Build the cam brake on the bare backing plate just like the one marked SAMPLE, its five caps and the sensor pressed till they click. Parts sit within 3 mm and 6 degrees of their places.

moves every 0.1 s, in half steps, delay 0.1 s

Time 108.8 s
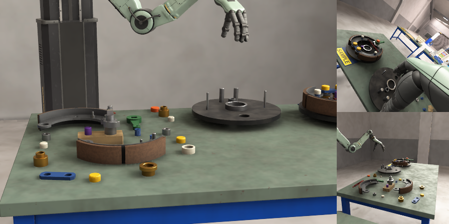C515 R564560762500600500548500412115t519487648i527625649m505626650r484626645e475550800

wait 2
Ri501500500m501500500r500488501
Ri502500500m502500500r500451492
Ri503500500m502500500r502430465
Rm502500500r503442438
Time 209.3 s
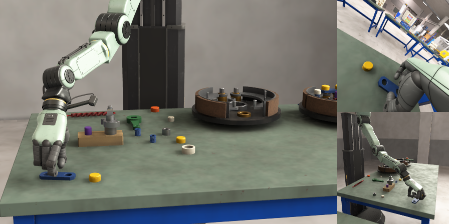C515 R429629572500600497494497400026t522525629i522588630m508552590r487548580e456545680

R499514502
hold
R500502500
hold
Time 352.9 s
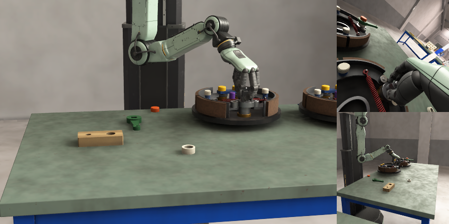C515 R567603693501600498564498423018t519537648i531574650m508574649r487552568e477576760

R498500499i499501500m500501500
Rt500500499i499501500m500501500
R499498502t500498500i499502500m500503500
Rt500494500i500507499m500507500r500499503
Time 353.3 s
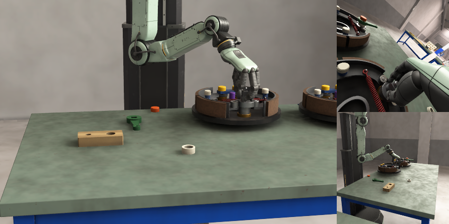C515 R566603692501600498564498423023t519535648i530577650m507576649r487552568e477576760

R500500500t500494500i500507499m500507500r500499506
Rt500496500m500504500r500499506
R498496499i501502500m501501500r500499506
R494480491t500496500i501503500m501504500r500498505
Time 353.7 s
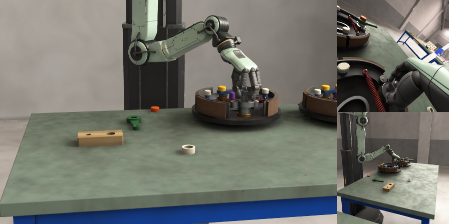C515 R566603693501600498564498423035t519529648i530584649m508583649r487551574e477576760

R484466478t500493500i500506500m500507500r500498505
R465478451502500501500t500492500i500508500m500508500
R447496424
R440510411
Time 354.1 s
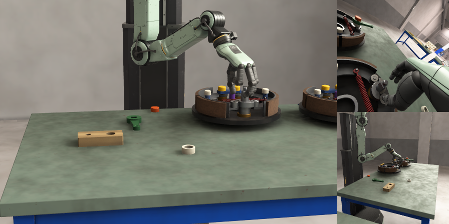C515 R561598685501600499564499423050t519522648i531591650m508590649r487548579e479576759

R436516409499502502500
R435522407
R431522402499502502500
R428524397
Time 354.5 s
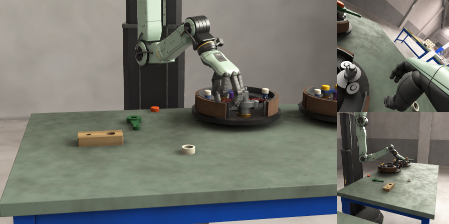C515 R546602664501600500563499423053t519521648i531592650m508592649r487548580e483576756

R426524393500502500500
R426526393
R427526391499502502500
R429528398
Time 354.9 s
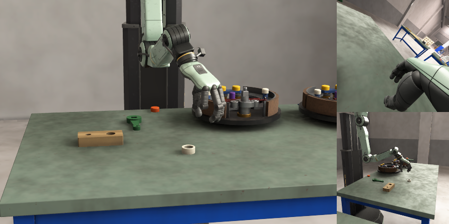C515 R529608641501600501563500422053t519521648i531592650m508592649r487548580e486575743

R438536413
R454542435499502502500
R477542465
R494532488
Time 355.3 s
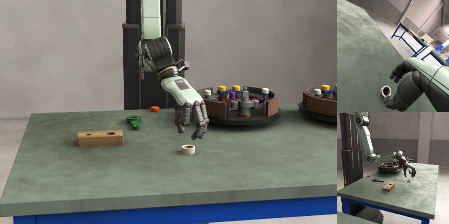C515 R516616624501600501562500422053t519521648i531592650m508592649r487548580e485572729

R502516501
R503504502499500502500
hold
R500500500
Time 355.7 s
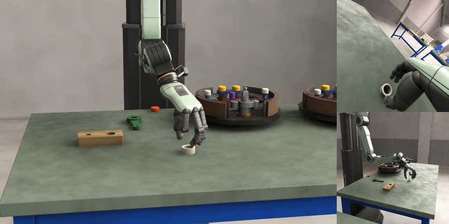C515 R516619623500600500562500422053t519521648i531592650m508592649r487548580e485572729

R500504500
R502514501
R503522502
R502526501
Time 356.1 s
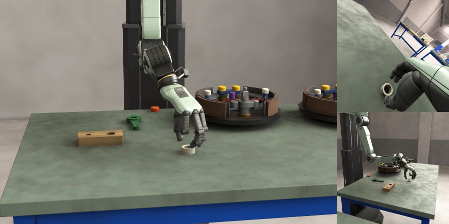C515 R516621623500600500562500422053t519521648i531592650m508592649r487548580e485572729

R500522500
R500518500
R500512500
hold
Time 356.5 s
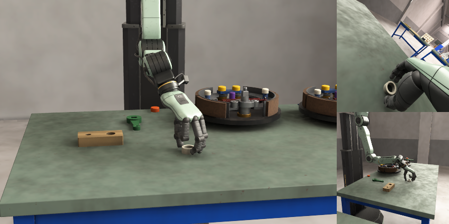C515 R517626624500600500562500422053t519521648i531592650m508592649r487548580e485572729

R500500500499500502500
R500500500
hold
Rt501503500i500498500m500498500
Rt501505500i500496500m500496500
Ri500496500m500496500
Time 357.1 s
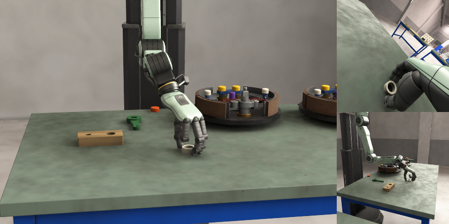C515 R517626623499600500562500422052t519521648i531592650m508591649r487548580e485572730

Rt500503500i500496500m500496500
Rt500503500i500496500m500496500
Ri500496500m500496500
Rt500503500i500496500m500496500
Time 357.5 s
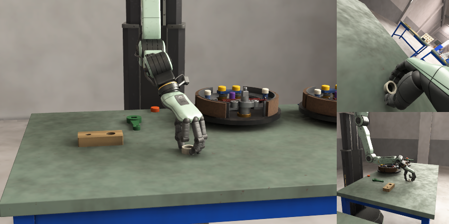C515 R517626623499600500562500422042t520526648i531587650m508586649r487548580e485572730

Ri500496500m500496500
Rt500503500i500496500m500496500
Rt500498500i500499500m500496500
Rt500505500i500499500m500499500r500500499
Rt501513497i499496499m500496498r500500497
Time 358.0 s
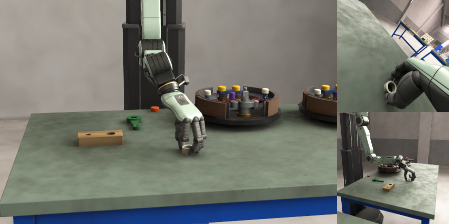C515 R517626623499600500562500422035t520527648i531582650m508581650r487548580e485572730

Rt501517497i499494499m500495498r500500496
Rt501512498
R500498500t501513498i499492499m500493498r500500497
R500494500t501513497i499492498m500492498r500500497
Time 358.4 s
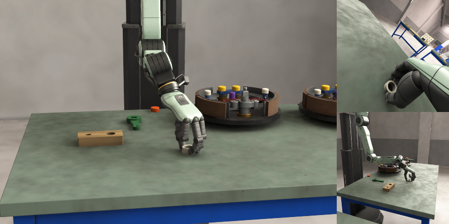C515 R517626623499600500562500422033t520530648i531582650m508581650r487548576e485572730

R504490505t501514497r500500497
R511484516t501515497r500501497
R521478531t501516496r500501497
R537468554r500501497
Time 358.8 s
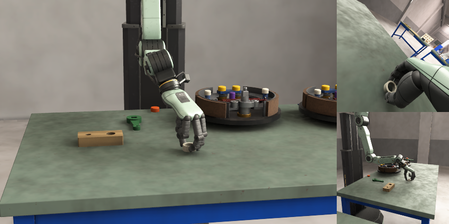C515 R518624625499600500562500422033t520529649i531581650m508580650r487549572e485573731

R551458572t501517496i499492498m499492497r500501497
R560454583t501519495i499490497m499491496
R563452589501498498500r500501498
R564450591i499491498m500491497r500502499
